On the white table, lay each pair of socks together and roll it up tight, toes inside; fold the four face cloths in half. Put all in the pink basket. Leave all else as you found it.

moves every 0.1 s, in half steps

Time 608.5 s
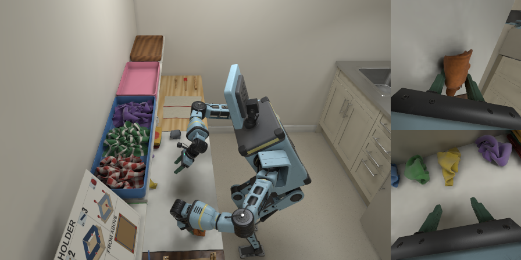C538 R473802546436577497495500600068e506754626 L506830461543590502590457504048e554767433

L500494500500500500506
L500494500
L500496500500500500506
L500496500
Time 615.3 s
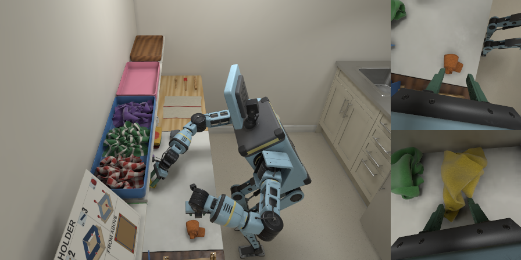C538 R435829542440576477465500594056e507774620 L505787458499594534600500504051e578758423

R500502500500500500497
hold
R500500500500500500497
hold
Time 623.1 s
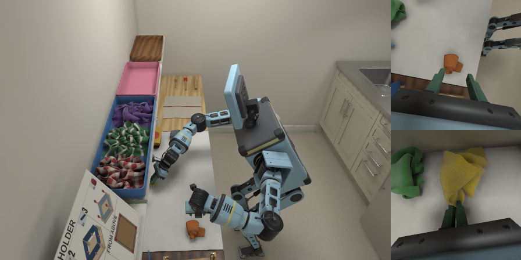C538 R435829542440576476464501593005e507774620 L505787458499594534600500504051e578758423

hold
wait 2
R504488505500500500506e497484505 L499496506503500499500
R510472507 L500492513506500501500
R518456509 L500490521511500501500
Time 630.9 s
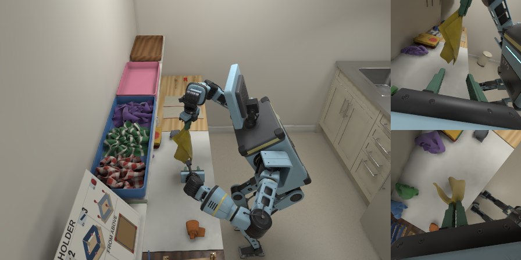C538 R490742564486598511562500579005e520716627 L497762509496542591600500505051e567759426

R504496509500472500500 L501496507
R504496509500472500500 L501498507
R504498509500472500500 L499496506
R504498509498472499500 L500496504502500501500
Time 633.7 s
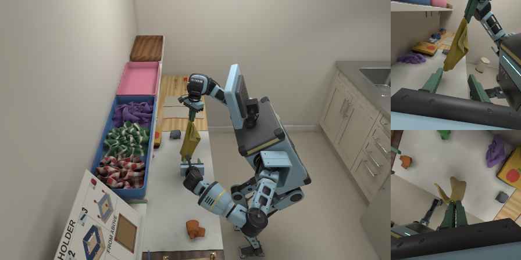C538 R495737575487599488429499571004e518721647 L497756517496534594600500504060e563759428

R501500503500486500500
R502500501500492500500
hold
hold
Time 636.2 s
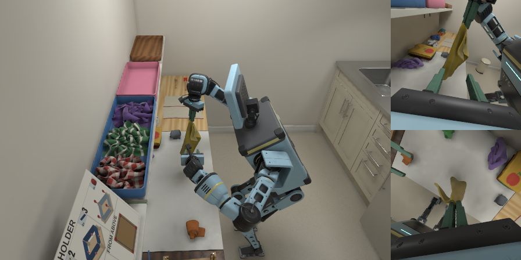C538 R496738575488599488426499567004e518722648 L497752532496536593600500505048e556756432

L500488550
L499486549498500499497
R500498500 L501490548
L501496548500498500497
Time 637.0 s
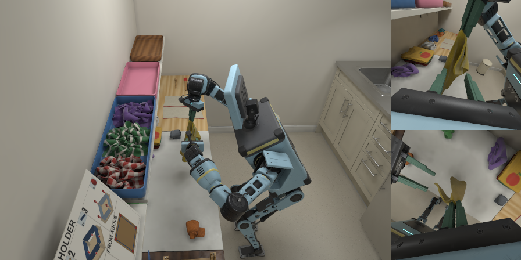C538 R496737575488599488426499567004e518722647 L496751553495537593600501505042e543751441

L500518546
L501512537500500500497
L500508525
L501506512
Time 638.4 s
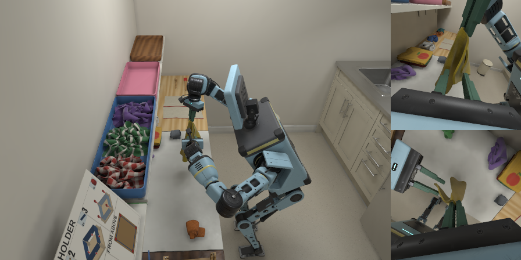C538 R496737575488599488426499567004e518722648 L496754561495538593600501505031e538751445

L500500500500500500496
hold
hold
L500500500500500500496
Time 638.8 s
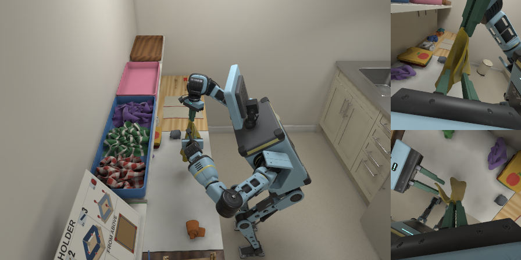C538 R496737575488599488426499567004e518722648 L496754561495538593600501505023e538751445

hold
L500500500500500500496
hold
L500500500500500500496
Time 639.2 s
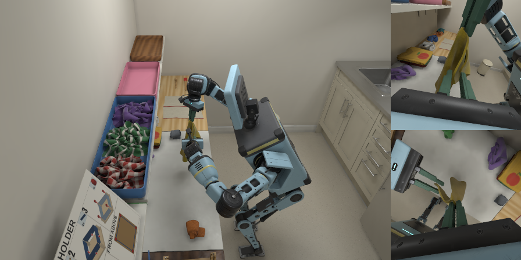C538 R496737575488599488426499567004e518722648 L496754561495538593600501505019e538751445

hold
L500500500500500500497
hold
hold
hold
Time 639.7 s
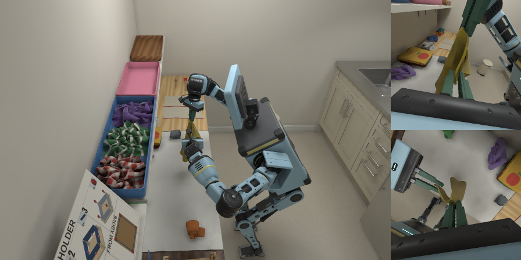C538 R496737575488599488426499567004e518722648 L496754561495538593600501505012e538751445

L500500500500500500497
hold
L500500500500500500497
hold
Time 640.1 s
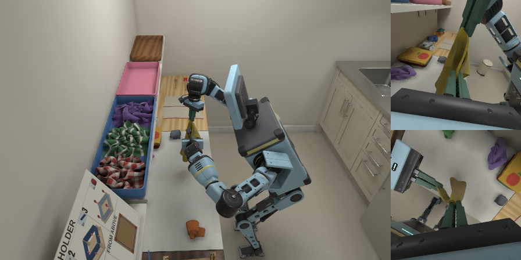C538 R496737575488599488426499567004e518722648 L496754561495538593600501505003e538751445

hold
hold
L500500500500500500497
hold
hold
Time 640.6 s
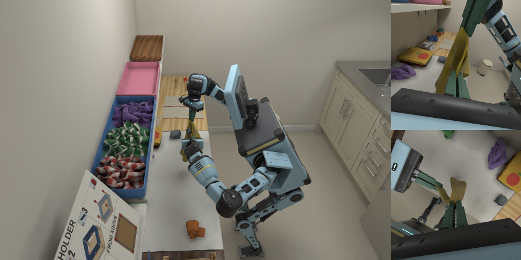C538 R496737575488599488426499567004e518722648 L496754561495538593600501505003e538751445

R500502500496496498500e500500509 L500492496496500498506
R498506499490490497500 L500482491492500498500
R498508499486484497500 L501474489487500500500
R501510498482480495500 L499470488485500499500
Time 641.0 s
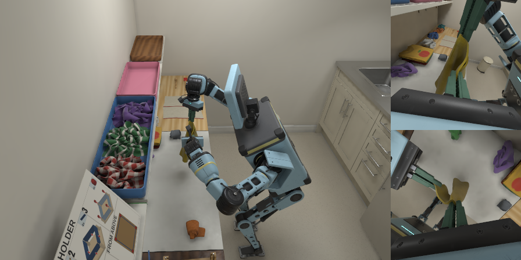C538 R495739575492598479420506560004e517725650 L496750559496544590600500505003e539746446

R502508496480480494500 L499464486485500499500
R500508496480480494500 L500464484485500499500e507458508
R499508493480480496500 L500464484484500500500
R500508491480480499500 L500464484482500499500
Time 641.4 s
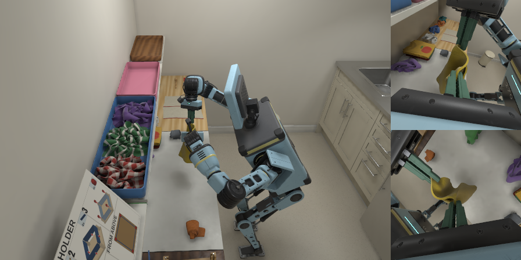C538 R495741573500593464413517545004e515732655 L496742555496554584600500505003e540738448

R500508487480480503500 L501464485482500499500e496474516
R501508482478482507500 L501466485480500499500e491478520
R501508478479484509500 L501466482479500500500e492474523
R500506475479484509500 L501464482479500500500e490472527
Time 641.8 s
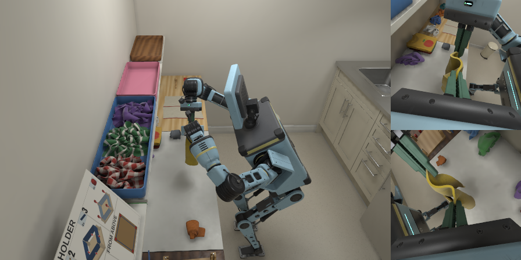C538 R496742569501587451406518530004e514738657 L497735551496566575600500505003e539732452

R500506475479482509500 L501464482478500499500e489474528
R500504475479484509500 L500466484479500498500e486478531
R501504480483488507506 L499474488485500499500e489484526
R500502487488492505500 L499482493488500501500e492490519
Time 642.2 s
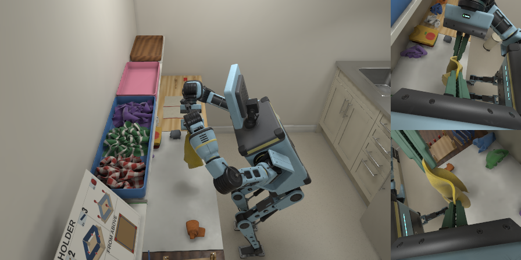C538 R496743565503580440403516517004e513744659 L497728548497576565600500505003e536728458

L500490496
hold
R500500500500498500500
hold
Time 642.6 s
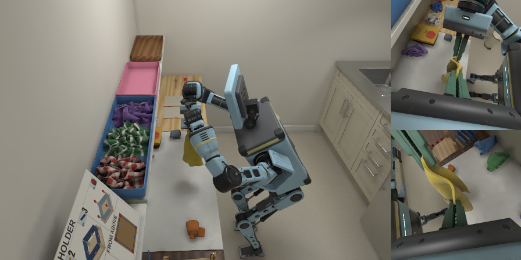C538 R496743564503579439402516515004e512746659 L497727548497577564600500505003e535727459

hold
hold
hold
hold
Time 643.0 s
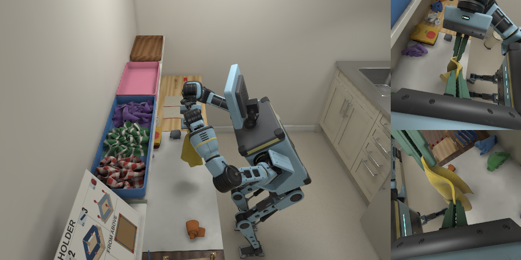C538 R496743564503579439402516515004e512746659 L497727548497577564600500505003e535727459

hold
R500500500500500500513
hold
hold
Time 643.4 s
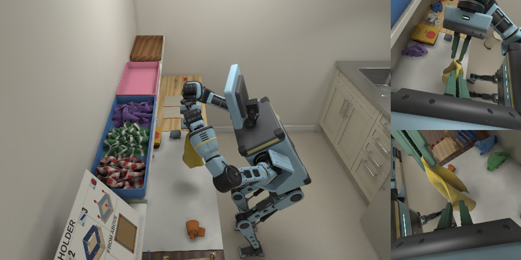C538 R496743564503579439402516515017e512746659 L497727548497577564600500505003e535727459

hold
R500502500500500500518
hold
R500500500
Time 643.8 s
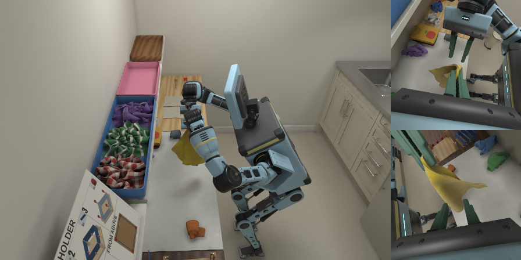C538 R496744564503579439402516515035e512746659 L497727548497577564600500505003e535727459

hold
hold
hold
hold
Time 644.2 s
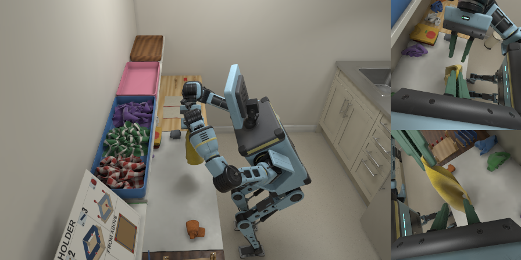C538 R496744564503579439402516515035e512746659 L497727548497577564600500505003e535727459

hold
hold
R501494512495498502503
R500486525492496502508
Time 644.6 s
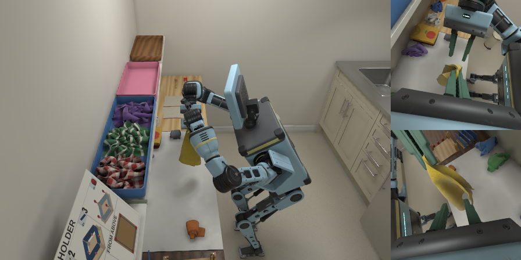C538 R496743566503577437402516514043e513746660 L497727548497577564600500505003e536727459

R499482540488494505500e515510540
R499482549485494508500
R499490552482492508500
R499502552482492508500
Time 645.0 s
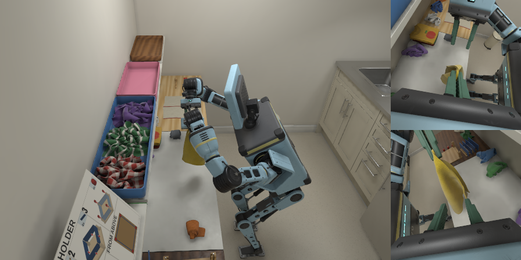C538 R496740576503570428401511507043e516750669 L497727548497577564600500505003e535727459

R499514549482492508500
R499522549482492508503
R499528549482492508500
R499530549482494508500
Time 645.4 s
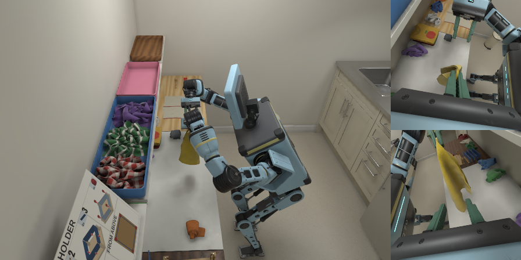C538 R495745587503559419400506500046e522762681 L497727548497577564600500505003e536727459

R498532546482494508500e545548551
R499536540482492508500
R498540533481494506500
R499546527480498503500
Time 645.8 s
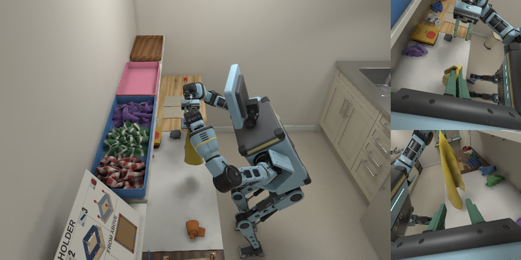C538 R495753595504547412400500495046e532772690 L497727548497577564600500505003e536727459

R500550521479500500500
R499554515480500499500
R499554515480500499500
R500552513480500499500
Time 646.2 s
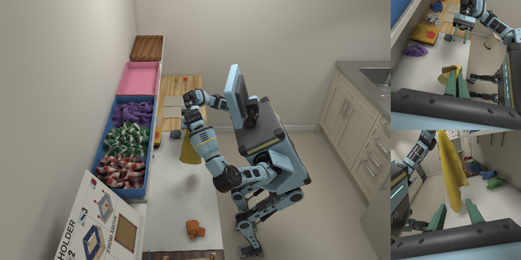C538 R494764599504533406400500496046e541783696 L497727548497577564600500505003e536727459

R499542511484500500500e535528514
R499530506488500501500
R500514504
R502504501498500499500
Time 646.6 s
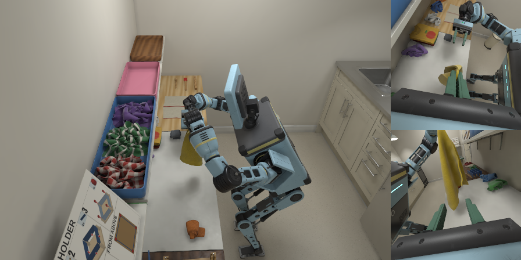C538 R494770600504526404400500495046e547788698 L497727548497577564600500505003e536727459

R500500500
hold
hold
hold
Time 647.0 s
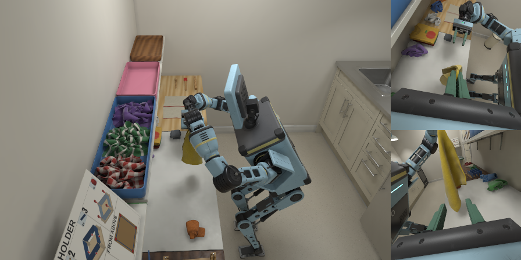C538 R494770600504526403400500495046e547788698 L497727548497577564600500505003e536727459

hold
hold
hold
hold
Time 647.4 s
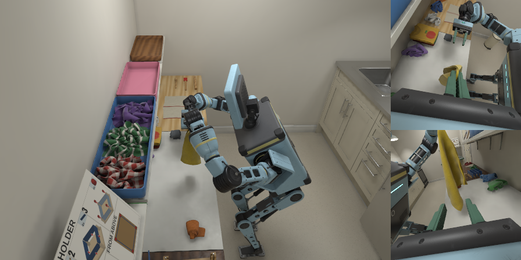C538 R494770600504526403400500495046e547788698 L497727548497577564600500505003e536727459

hold
hold
hold
hold
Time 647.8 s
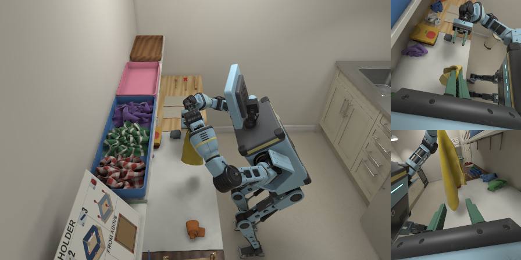C538 R494770600504526403400500495046e547788698 L497727548497577564600500505003e536727459

hold
hold
hold
hold
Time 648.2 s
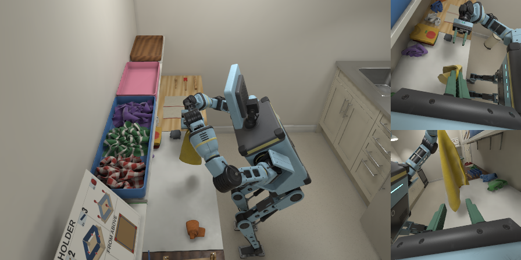C538 R494770600504526403400500495046e547788698 L497727548497577564600500505003e536727459

hold
hold
hold
hold
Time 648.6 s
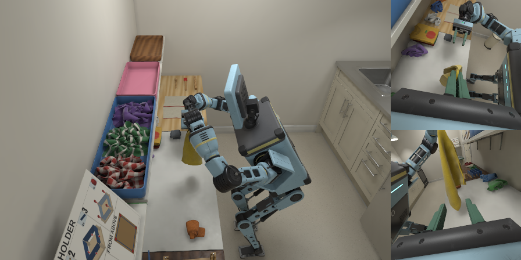C538 R494770600504526403400500495046e547788698 L497727548497577564600500505003e536727459

hold
hold
hold
hold
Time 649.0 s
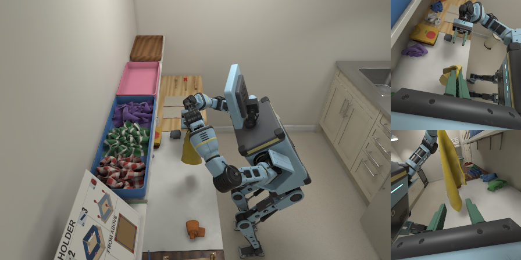C538 R494770600504526403400500495046e547788698 L497727548497577564600500505003e536727459

hold
hold
hold
hold
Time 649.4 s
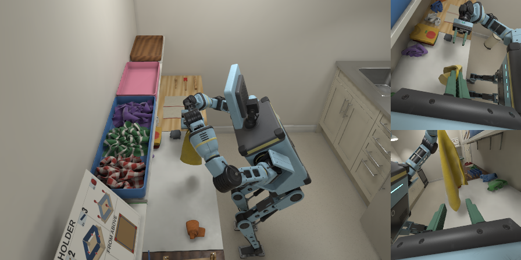C538 R494770600504526403400500495046e547788698 L497727548497577564600500505003e536727459

hold
hold
hold
hold
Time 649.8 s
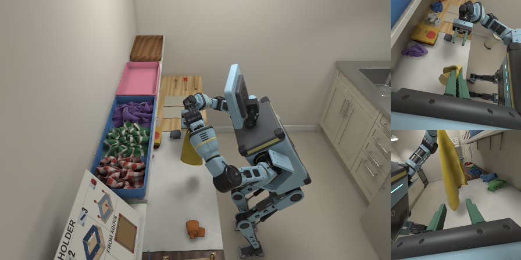C538 R494770600504526403400500495046e547788698 L497727548497577564600500505003e536727459

hold
hold
hold
hold
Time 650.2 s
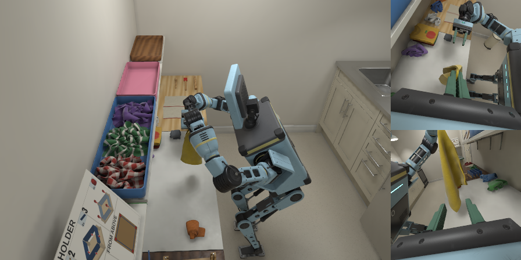C538 R494770600504526403400500495046e547788698 L497727548497577564600500505003e536727459

hold
hold
hold
hold
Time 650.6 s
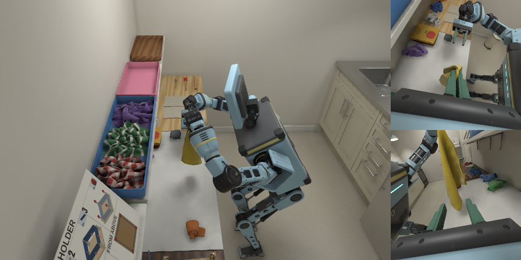C538 R494770600504526403400500495046e547788698 L497727548497577564600500505003e536727459

hold
hold
hold
hold
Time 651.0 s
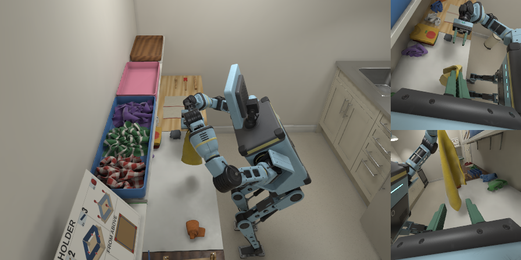C538 R494770600504526403400500495046e547788698 L497727548497577564600500505003e536727459

hold
hold
hold
hold
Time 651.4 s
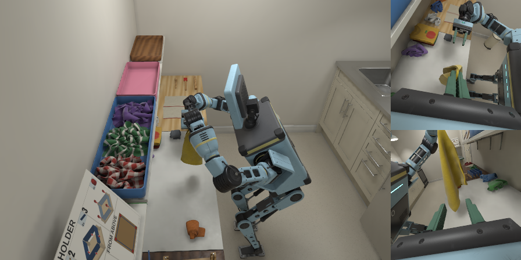C538 R494770600504526403400500495046e547788698 L497727548497577564600500505003e536727459

hold
hold
hold
hold
